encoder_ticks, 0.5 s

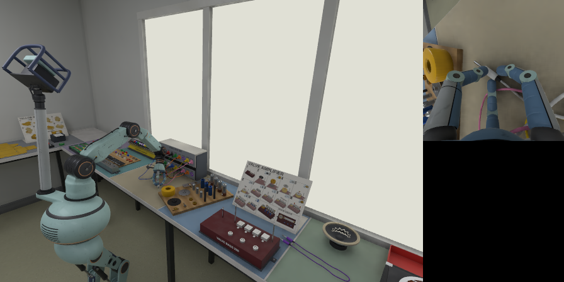R joints 12 56 75 -21 76 -26, 430 -192 16, -57 -25 -78, 71 33 -62, 20, tips 0 -20 147, 16 6 145, -16 5 145. Torso joints 284. Base. Camera -872 -1080 857, 89 33 -31, 35 -94 2
2186,2688,2897,1813,2908,1756,20,0,-20,147,16,6,145,-16,5,145,284,0,0,2048

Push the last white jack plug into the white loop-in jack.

2186,2690,2898,1813,2904,1756,1,0,-25,147,-6,-3,134,5,-2,135,283,0,0,2048
